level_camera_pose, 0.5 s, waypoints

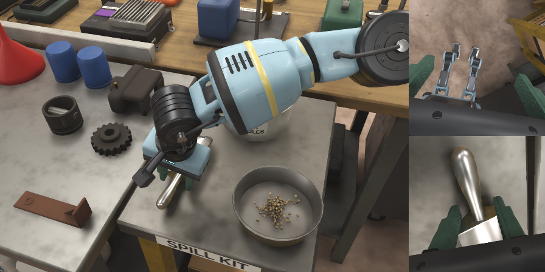R -80 557 432, -10 98 18, -92 -16 37, 45. L 316 243 -4, 0 100 0, -43 0 90, 110. Camera 583, -3 71 70, 100 4 0
R480639358490598518408484537045 L579561249500600500457500590110

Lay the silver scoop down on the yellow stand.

R481620356489598518408483536070
